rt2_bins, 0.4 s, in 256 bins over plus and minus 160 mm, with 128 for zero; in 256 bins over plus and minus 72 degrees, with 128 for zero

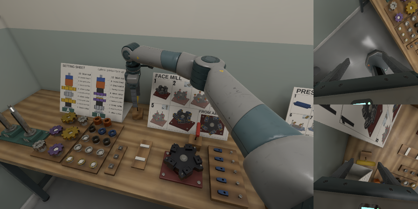R 780 -190 953, 4 -1 -100, -90 43 -4, 94. L 391 402 1125, 0 0 -100, 41 -91 0, 128. Base. Camera 135 -33 1415, 73 -31 -61, -39 -92 0

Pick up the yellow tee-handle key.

0 128 128 116 128 128 128 68 128 128 128 128 128 128 0 128 128 128
